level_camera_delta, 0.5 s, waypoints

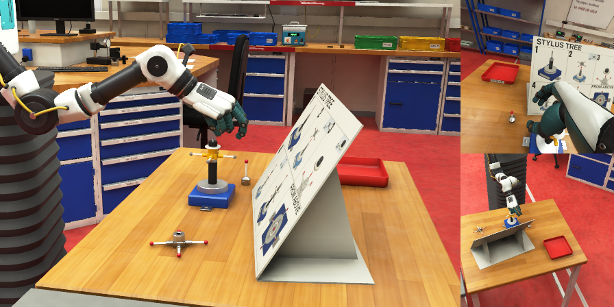R 1 287 1187, 27 89 38, 90 -9 -42, 39, tips 15 20 125, 24 74 125, 7 74 125, -10 40 66, -21 39 60. Base. Camera 437, 0 28 96, 100 -2 0

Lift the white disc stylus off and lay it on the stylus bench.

R464475447540540484500t500500500i500501500r500500499l500500500 B500500500
